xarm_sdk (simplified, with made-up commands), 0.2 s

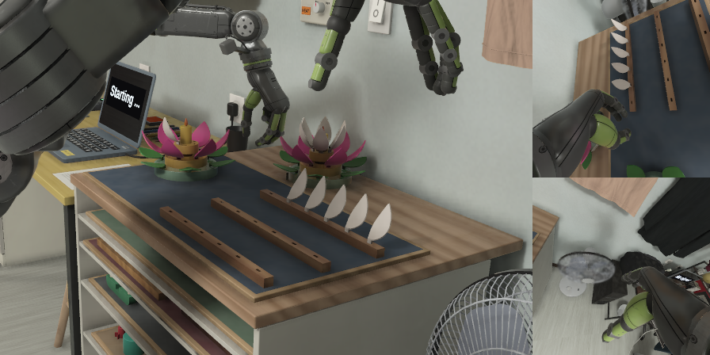R 422 -379 386, 0 -1 -100, 100 0 0, 96, tips 15 -12 123, 21 106 124, 4 106 125, -13 107 122, -28 104 102. L 426 388 140, -29 21 -93, -75 56 36, 21, tips 15 -29 124, 24 -65 125, 6 -65 125, -10 -40 66, -22 -39 59. Base. Camera 199 -1031 493, 17 94 -29, 99 -17 4
right.set_servo_cartesian([422.1, -379.2, 386.2, 179.9, 0.4, 90.0])
right.set_gripper_position(850)
right.move_thumb(15.0, -12.0, 123.1)
right.move_index(21.1, 105.7, 124.2)
right.move_middle(4.0, 106.3, 125.3)
right.move_ring(-12.5, 106.7, 121.6)
right.move_little(-28.2, 104.4, 102.2)
left.set_servo_cartesian([426.3, 387.8, 140.0, 158.9, -0.4, -126.6])
left.set_gripper_position(182)
left.move_thumb(15.1, -29.2, 124.3)
left.move_index(23.5, -64.6, 125.1)
left.move_middle(6.2, -64.8, 125.3)
left.move_ring(-10.2, -40.0, 65.8)
left.move_little(-21.8, -39.0, 59.4)
base.move(0.0, 0.0, 0.0)

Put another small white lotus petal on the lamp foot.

right.set_servo_cartesian([422.0, -379.0, 386.3, 179.8, 0.4, 90.0])
left.set_servo_cartesian([455.7, 362.7, 136.1, 158.4, -0.3, -107.8])
left.move_thumb(15.2, -28.7, 124.5)
left.move_middle(6.1, -65.1, 125.4)
left.move_ring(-10.3, -40.2, 65.2)
left.move_little(-21.5, -38.9, 59.4)
base.move(0.0, -0.2, 0.0)
